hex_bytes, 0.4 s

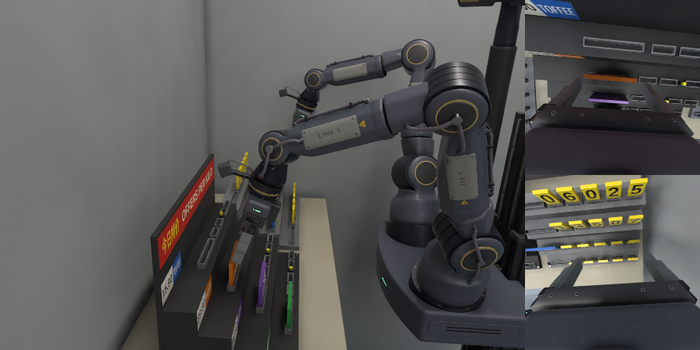R 102 366 1405, -34 94 3, 8 0 100, 110. L -37 427 793, -34 94 3, 8 0 100, 107. Base. Camera 620, 1 33 94, 100 -2 0

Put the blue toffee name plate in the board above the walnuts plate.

7FD8027FB80080080000069CB2C7A0800800800071800800800
